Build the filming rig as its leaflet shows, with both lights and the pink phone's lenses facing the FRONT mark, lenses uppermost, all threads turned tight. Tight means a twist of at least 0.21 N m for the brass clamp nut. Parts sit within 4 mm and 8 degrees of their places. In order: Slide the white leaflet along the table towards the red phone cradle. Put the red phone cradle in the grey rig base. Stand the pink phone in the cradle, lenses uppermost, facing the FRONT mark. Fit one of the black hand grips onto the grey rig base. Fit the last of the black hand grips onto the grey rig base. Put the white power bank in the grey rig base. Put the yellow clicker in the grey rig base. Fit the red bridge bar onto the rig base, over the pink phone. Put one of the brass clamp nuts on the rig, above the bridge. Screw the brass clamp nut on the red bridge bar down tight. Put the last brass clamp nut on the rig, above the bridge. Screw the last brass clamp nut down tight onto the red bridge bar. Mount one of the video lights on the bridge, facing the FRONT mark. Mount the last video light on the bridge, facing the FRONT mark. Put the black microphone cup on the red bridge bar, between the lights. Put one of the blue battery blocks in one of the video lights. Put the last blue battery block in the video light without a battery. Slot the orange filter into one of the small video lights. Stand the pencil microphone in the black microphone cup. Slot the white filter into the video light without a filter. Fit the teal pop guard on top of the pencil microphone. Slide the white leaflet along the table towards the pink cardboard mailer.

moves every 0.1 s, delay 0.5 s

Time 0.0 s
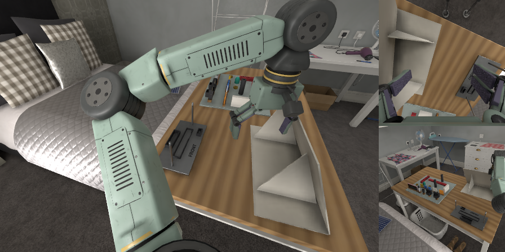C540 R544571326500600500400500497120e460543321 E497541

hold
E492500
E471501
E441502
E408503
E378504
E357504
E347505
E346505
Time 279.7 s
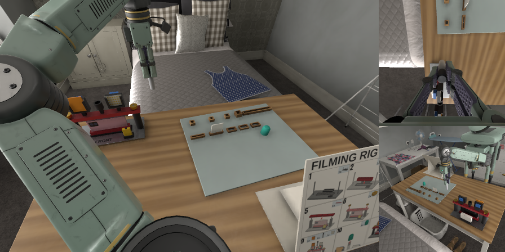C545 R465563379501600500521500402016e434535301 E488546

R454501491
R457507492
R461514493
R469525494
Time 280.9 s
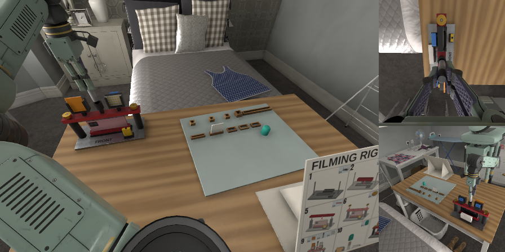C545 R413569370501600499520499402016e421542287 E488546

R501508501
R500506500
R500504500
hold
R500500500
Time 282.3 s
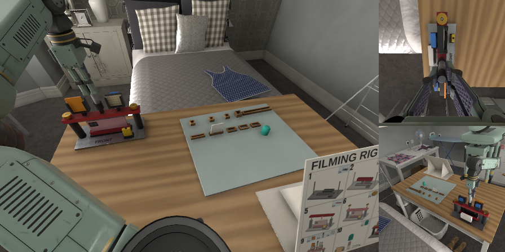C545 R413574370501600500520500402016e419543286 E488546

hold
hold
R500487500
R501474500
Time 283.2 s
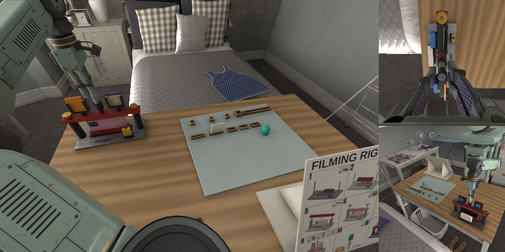C545 R413574370502600500520500402025e418544285 E488546

R553512499
R554515499500499500500
R553516499
R553517499
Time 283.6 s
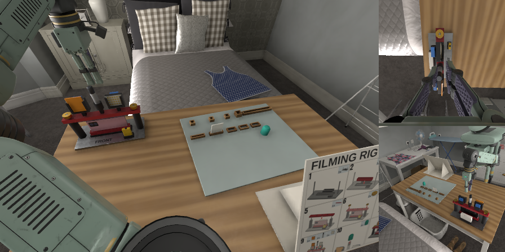C545 R425563370502600501520500402016e422538287 E488546

R551517499
R552518499
R552518500500499500500
R552518499
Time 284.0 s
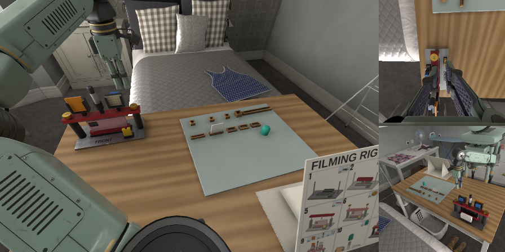C545 R447568369500600501521501402016e423538287 E488546

R551518499
R551518499
R551520499500499499500e515512527
R550520499e516515528
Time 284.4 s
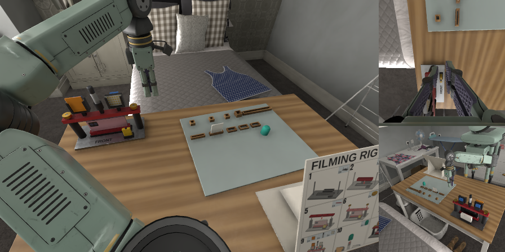C545 R468575368500600501522500402016e425538291 E488546

R550522499e519511527
R547521499500500500500
R544522499
R542523500
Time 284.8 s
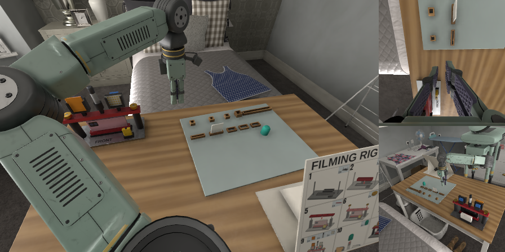C545 R490583367500600500522501403016e431538299 E488546

R537524500
R532529499
R525531499
R513520500
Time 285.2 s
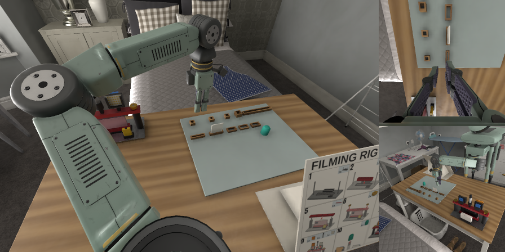C545 R511592367500600500523500403016e439543311 E488546

R504507500
hold
hold
R501507500500499500500
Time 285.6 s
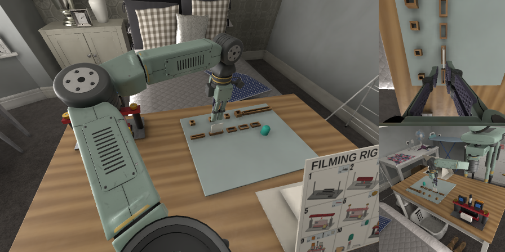C545 R526604366500600500523500403016e448546319 E488546

R502514499
R501517499
R500514499
R500508500
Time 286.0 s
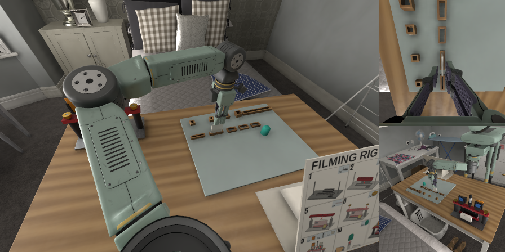C545 R528607366500600500523500403016e450548321 E488546

hold
hold
R500500500500500500484
hold
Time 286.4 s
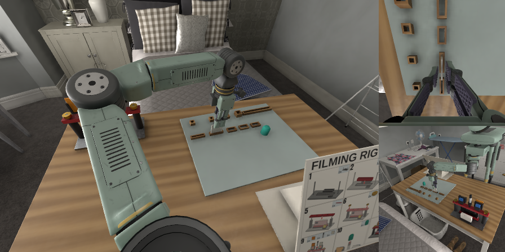C545 R529612366500600500524500403016e450550322 E488546

hold
hold
hold
hold
hold
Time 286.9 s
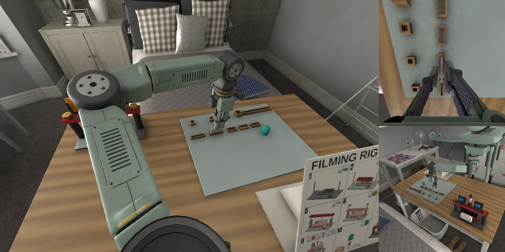C545 R529614366500600500524500403016e450551322 E488546

hold
hold
hold
R499487500
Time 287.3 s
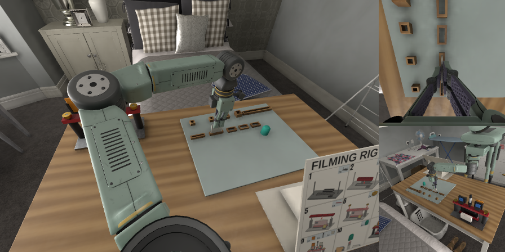C545 R529614366500600500524500403003e450551322 E488546

R495473500
R481464501
R466464502
R457467502
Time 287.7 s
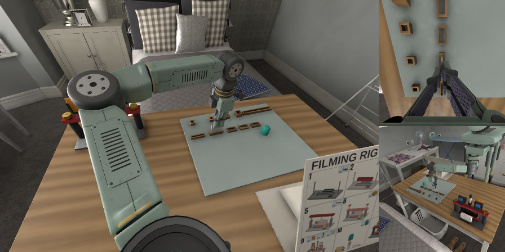C545 R529614366500600500524500403003e450551322 E488546

R455469502499501500500
R454471502
R452473502
R451474503498500500500
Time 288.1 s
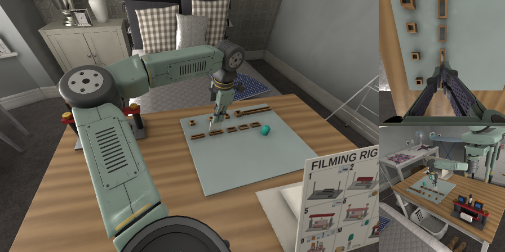C545 R525604366500600501524501403003e448547319 E488546

R452474503
R450474503
R450474502499501501500
R451475502
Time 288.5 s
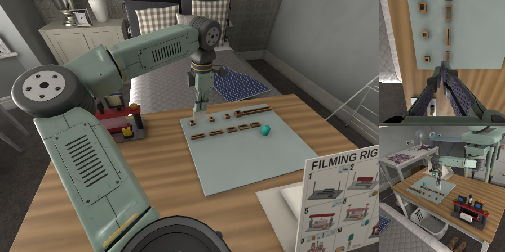C545 R507591367501600500523500403003e438543309 E488546

R451476502
R449477503499500500500
R449478503499501500500
R449479503
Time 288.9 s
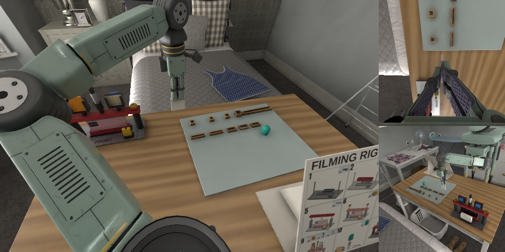C545 R486580369501600498523498403003e431541301 E488546

R448481502499500501500
R451486502499500501500
R454492503
R460504503e498500497
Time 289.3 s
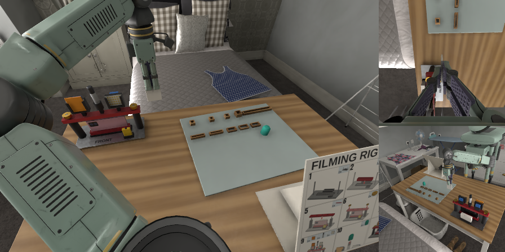C545 R464569370501600497522497403003e427539295 E488546

R467515502
R481513501
R493506501
hold
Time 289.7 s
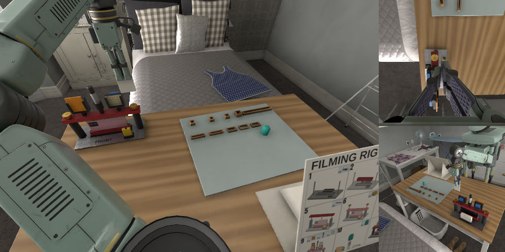C545 R443561371502600496521495402003e427537293 E488546

hold
hold
hold
R500504500
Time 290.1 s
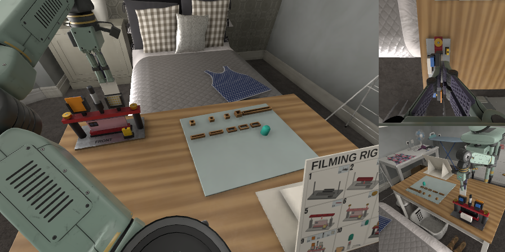C545 R429565372501600495521495402003e425539292 E488546

R500507501
R499508501
R500506500
R500505499
R500505500
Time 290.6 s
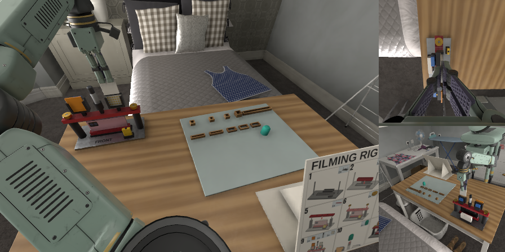C545 R429565372501600496521495402003e425539292 E488546

hold
hold
hold
R500505498501500500500
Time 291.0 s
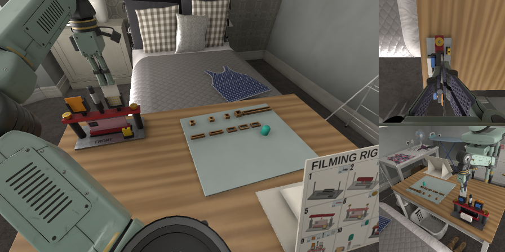C545 R429568372501600496521495402003e424540291 E488546

R501511497502500500500
R501514496502500500500
R501513496502500501500
R501513496502500501500
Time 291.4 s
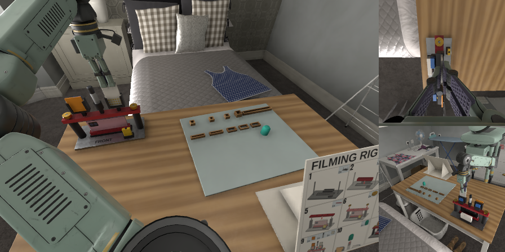C545 R429569372501600495521495402003e424541291 E488546

R501512497502500500500
R500510498
R500507499500500500510
R500504500500500500506
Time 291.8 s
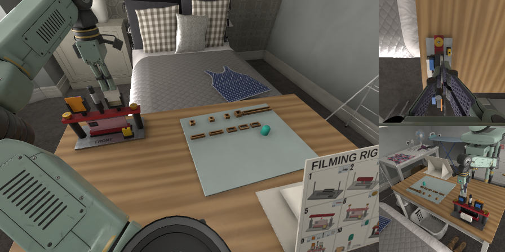C545 R429572371501600498521498402003e421543288 E488546

hold
hold
hold
hold
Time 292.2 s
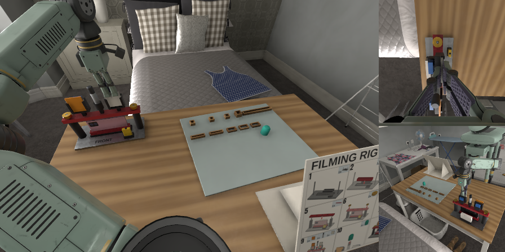C545 R430578370500600500521500402003e418545285 E488546

R501486500
R505474500
R524474500
R542484499500500500532
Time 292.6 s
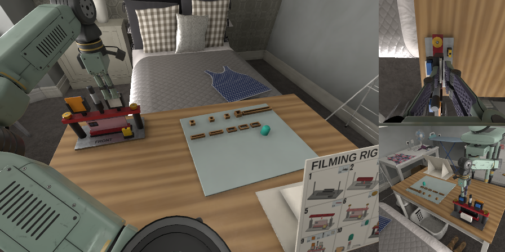C545 R430579370500600501521501402012e418546285 E488546

R553495499
R555503499
R556508499
R555509499
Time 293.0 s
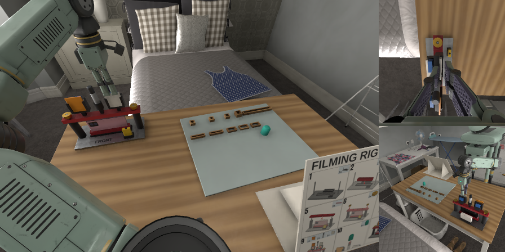C545 R430575370500600500521500402012e419543285 E488546

R556511499
R555512499
R554513500
R553514500
